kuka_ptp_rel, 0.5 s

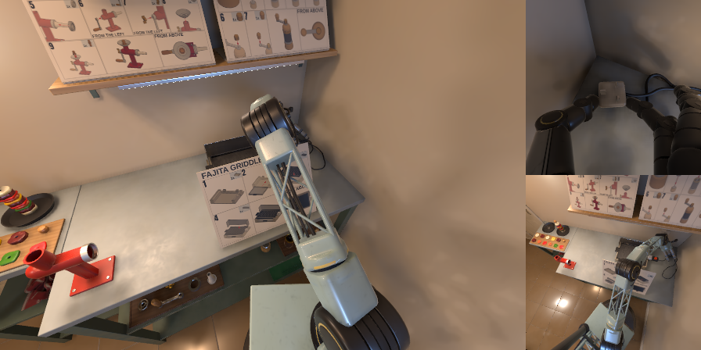R joints -27 58 -34 67 -4 42 151, 1001 10 35, 37 -45 -81, -75 -67 3, 43, tips 0 -36 176, 30 106 170, 0 31 178, -30 107 171. Torso joints 410. Base. Camera 21 201 703, 69 -2 -72, -3 -100 0

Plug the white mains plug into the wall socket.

PTP_REL {A1 -0.54, A2 -11.47, A3 4.87, A4 12.13, A5 -12.91, A6 -0.21, A7 -6.83}
GRIP(28.8)
SET_index({index_x 0.0, index_y -7.2, index_z 3.4})
SET_ring({ring_x 0.0, ring_y -4.5, ring_z 1.2})
